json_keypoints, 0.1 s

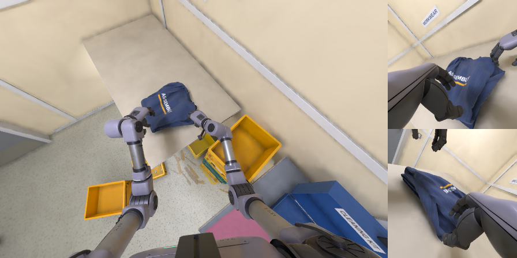R 560 -38 78, 25 17 -95, 79 53 31, 43, tips 15 19 124, 23 76 125, 5 77 125, -13 77 122, -34 77 110. L 546 197 188, 10 -12 -99, -94 30 -14, 47, tips 15 -16 124, 23 -78 125, 5 -78 125, -14 -78 122, -35 -78 110. Base. Camera 216 -6 834, 36 -4 -93, -11 -99 0
{"right": {"points": [529.9, -58.9, 191.9, 535.5, -55.1, 68.0, 585.0, -21.4, 87.2], "thumb": [15.2, 18.6, 124.1], "index": [23.1, 76.2, 125.1], "middle": [5.0, 76.6, 125.1], "ring": [-13.5, 76.9, 121.7], "little": [-34.3, 76.9, 109.5]}, "left": {"points": [533.6, 212.0, 306.5, 514.4, 207.4, 183.6, 577.2, 187.2, 192.6], "thumb": [15.3, -16.1, 124.2], "index": [23.3, -77.6, 125.2], "middle": [5.0, -77.8, 125.2], "ring": [-13.5, -77.8, 121.7], "little": [-34.6, -78.4, 109.8]}, "base": [0.0, 0.0, 0.000]}

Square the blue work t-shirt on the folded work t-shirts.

{"right": {"points": [529.8, -57.9, 177.9, 535.5, -54.2, 53.9, 585.3, -20.3, 73.4], "thumb": [15.2, 17.7, 124.2], "index": [23.3, 76.5, 125.1], "middle": [5.0, 76.3, 125.1], "ring": [-13.5, 76.7, 121.7], "little": [-34.8, 77.4, 109.5]}, "left": {"points": [533.6, 212.0, 306.6, 514.3, 207.5, 183.6, 577.4, 187.1, 192.6], "thumb": [15.5, -16.4, 124.2], "index": [23.1, -77.8, 125.2], "middle": [5.0, -78.1, 125.2], "ring": [-13.5, -78.0, 121.7], "little": [-34.3, -78.6, 109.8]}, "base": [0.1, 0.3, 0.000]}
